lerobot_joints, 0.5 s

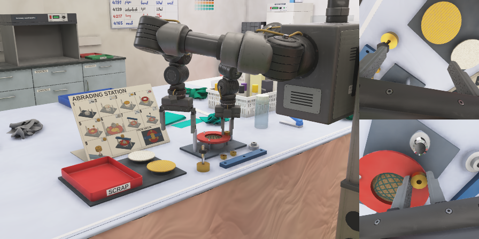R joints 95 5 -127 81 -54 10 39, 555 -95 74, 0 0 -100, -77 -63 0, 27. L joints 102 31 -114 103 -70 6 98, 519 234 172, 0 0 -100, 90 44 0, 110. Torso joints 788. Base. Camera -500 1137 596, 72 -64 -28, -67 -74 -2
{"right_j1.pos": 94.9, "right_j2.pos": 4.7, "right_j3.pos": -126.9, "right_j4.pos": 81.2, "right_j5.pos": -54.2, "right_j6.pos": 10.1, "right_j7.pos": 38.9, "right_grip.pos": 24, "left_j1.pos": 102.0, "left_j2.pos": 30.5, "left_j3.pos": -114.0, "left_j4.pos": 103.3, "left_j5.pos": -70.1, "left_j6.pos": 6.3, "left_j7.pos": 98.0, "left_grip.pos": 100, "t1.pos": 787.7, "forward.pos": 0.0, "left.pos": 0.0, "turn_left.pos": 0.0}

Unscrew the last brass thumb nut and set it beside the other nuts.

{"right_j1.pos": 96.2, "right_j2.pos": 3.9, "right_j3.pos": -129.0, "right_j4.pos": 81.6, "right_j5.pos": -52.5, "right_j6.pos": 11.6, "right_j7.pos": -28.9, "right_grip.pos": 13, "left_j1.pos": 102.3, "left_j2.pos": 30.6, "left_j3.pos": -113.9, "left_j4.pos": 103.5, "left_j5.pos": -70.3, "left_j6.pos": 6.4, "left_j7.pos": 98.0, "left_grip.pos": 100, "t1.pos": 785.7, "forward.pos": 0.0, "left.pos": 0.0, "turn_left.pos": 0.0}
